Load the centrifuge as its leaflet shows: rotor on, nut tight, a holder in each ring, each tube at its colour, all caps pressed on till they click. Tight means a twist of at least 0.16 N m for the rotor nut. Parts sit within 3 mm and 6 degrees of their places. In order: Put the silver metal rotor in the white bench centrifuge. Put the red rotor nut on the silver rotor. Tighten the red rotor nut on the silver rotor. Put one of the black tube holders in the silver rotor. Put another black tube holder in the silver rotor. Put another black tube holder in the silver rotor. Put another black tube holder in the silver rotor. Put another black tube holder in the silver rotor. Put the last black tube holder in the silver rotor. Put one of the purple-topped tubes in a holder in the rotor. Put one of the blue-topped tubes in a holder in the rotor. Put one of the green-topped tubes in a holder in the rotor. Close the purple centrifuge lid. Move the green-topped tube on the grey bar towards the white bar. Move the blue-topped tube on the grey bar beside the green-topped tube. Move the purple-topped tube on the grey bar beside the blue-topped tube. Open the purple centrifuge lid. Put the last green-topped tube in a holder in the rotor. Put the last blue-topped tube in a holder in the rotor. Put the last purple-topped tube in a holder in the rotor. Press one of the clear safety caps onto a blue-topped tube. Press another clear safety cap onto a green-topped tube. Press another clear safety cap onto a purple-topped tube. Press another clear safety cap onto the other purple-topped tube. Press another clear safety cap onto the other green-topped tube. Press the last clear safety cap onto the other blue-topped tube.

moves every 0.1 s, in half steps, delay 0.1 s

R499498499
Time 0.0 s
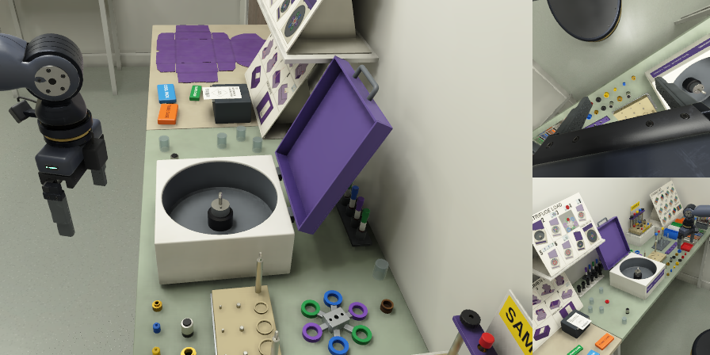C537 R436627396501600500515500599110e357545374

B501502501
B505509505
R500500500 B510518510
B516528514
B520536518
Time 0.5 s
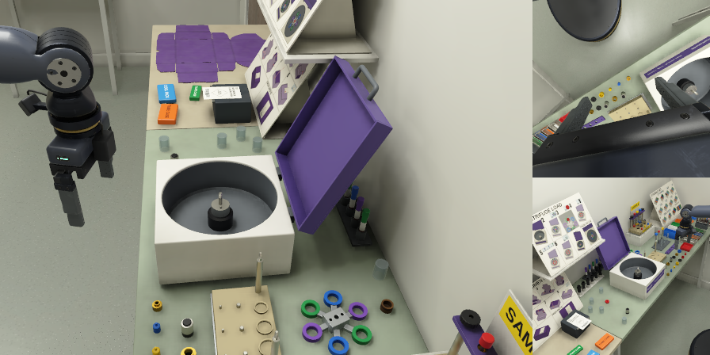C537 R439627403501600500513500599110e360544378

B523542522
B526548526
B529553528
B531557530
B531558531
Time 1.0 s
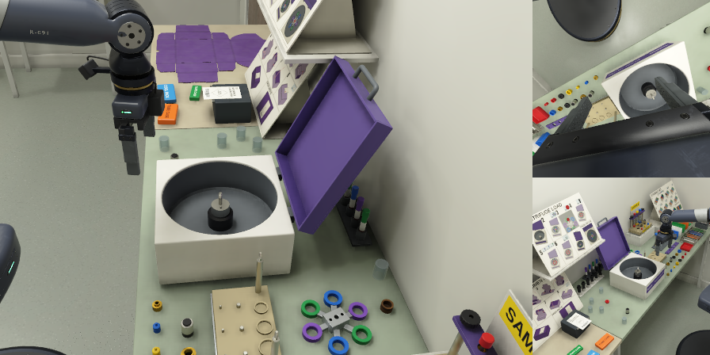C537 R452627439500600500503500600110e375545404

B531558531
B530557530
B530555529
B527550527
B525545524
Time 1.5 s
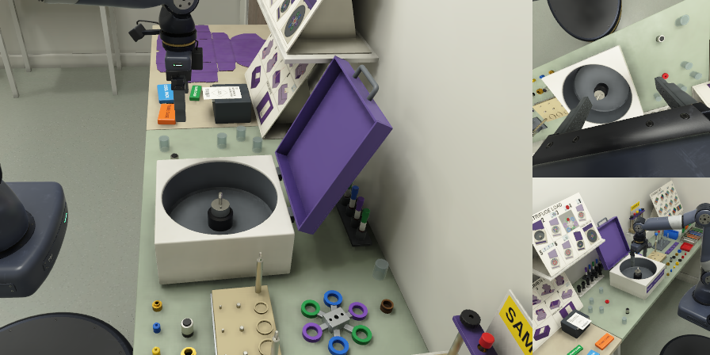C537 R464627483500600500492500600110e391545440

B521538520
B517531516
B512523512
B508514508
hold
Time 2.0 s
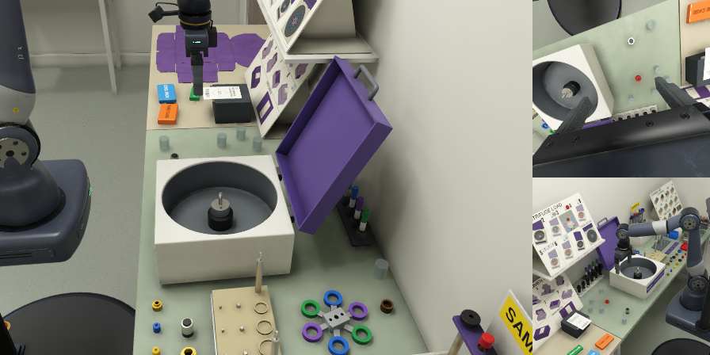C537 R468627508500600500485500599110e399545463

hold
hold
hold
hold
hold
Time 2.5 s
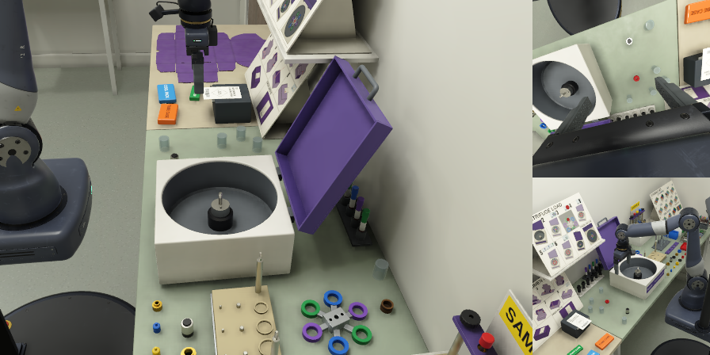C537 R468627509500600500485500599110e399545464

R501500496
R508500485
R518500468500498500460
R534502442500496500460
R549506417500496497460
R558506404500496497460
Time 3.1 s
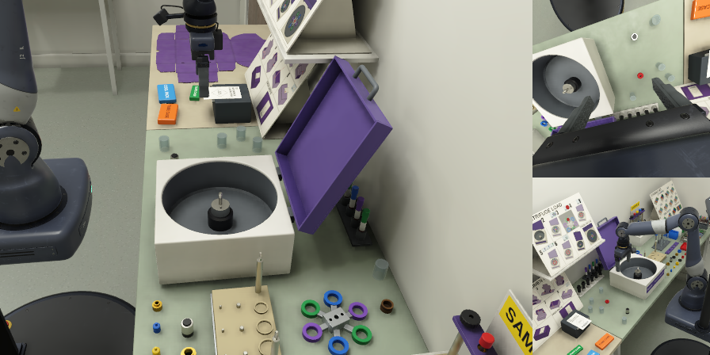C537 R472627502500600500483500599097e401545463

R562506397500494497460
R563506398500492497500
R562508397501492496500
R563506395501492496500
R563506395500492497500
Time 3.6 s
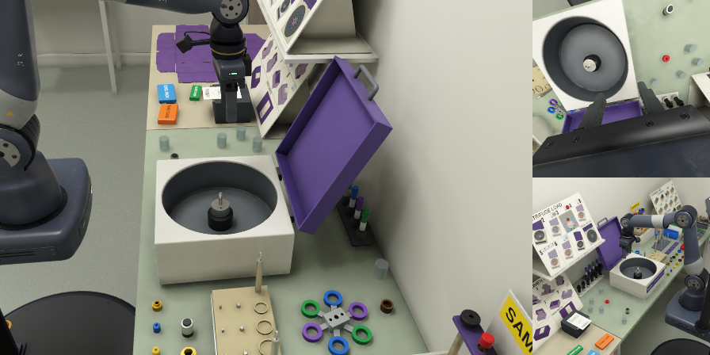C537 R489629474503600501478499597052e408546458

R565506397498490496500
R565508397500490494500
R562506397501490496500
R562506397501492496500
R565506397501492496500
